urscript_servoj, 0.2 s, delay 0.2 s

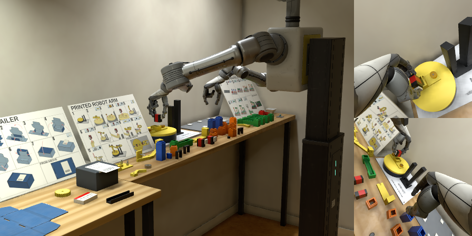R joints 38 42 -54 133 28 -85 53, 529 -86 192, 0 0 -100, 89 45 0, 20, tips 14 25 134, 17 76 135, 7 47 80, -11 43 71. L joints 55 52 -72 108 33 -68 78, 680 186 151, -1 0 -100, -100 0 1, 44, tips 14 -21 134, 25 -81 135, 6 -82 135, -11 -47 60. Torso joints 814. Base. Camera -758 2057 604, 57 -80 -20, -82 -58 0
servoj([0.6577, 0.7313, -0.9467, 2.3249, 0.4874, -1.4841, 0.9301]) # right
rq_move(206) # right
set_thumb([0.014, 0.025, 0.134]) # right
set_index([0.017, 0.076, 0.135]) # right
set_middle([0.007, 0.047, 0.080]) # right
set_ring([-0.011, 0.043, 0.071]) # right
servoj([0.9639, 0.9027, -1.2611, 1.8801, 0.5690, -1.1833, 1.3529]) # left
rq_move(146) # left
set_thumb([0.014, -0.021, 0.134]) # left
set_index([0.025, -0.081, 0.135]) # left
set_middle([0.006, -0.082, 0.135]) # left
set_ring([-0.011, -0.047, 0.060]) # left
set_torso([0.814])
set_base([0.000, 0.000, 0.0000])

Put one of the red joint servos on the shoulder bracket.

servoj([0.6582, 0.7320, -0.9455, 2.3264, 0.4892, -1.4848, 0.9306]) # right
set_ring([-0.011, 0.043, 0.070]) # right
servoj([0.9599, 0.8770, -1.2751, 1.8118, 0.5512, -1.1346, 1.3398]) # left
rq_move(182) # left
set_thumb([0.015, -0.054, 0.124]) # left
set_index([0.023, -0.064, 0.132]) # left
set_middle([0.006, -0.065, 0.130]) # left
set_ring([-0.011, -0.046, 0.061]) # left
set_base([0.000, 0.000, 0.0001])
